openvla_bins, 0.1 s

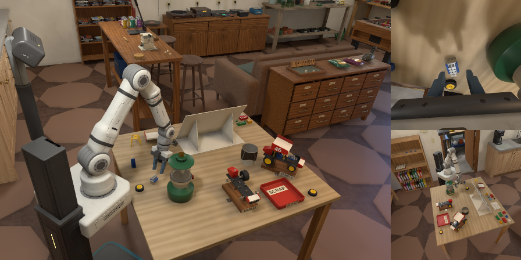R -200 213 1635, -23 93 28, 79 34 -51, 44. Base. Camera 1148, 5 -84 -54

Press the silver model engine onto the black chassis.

124 130 126 128 123 127 101 128 128 128
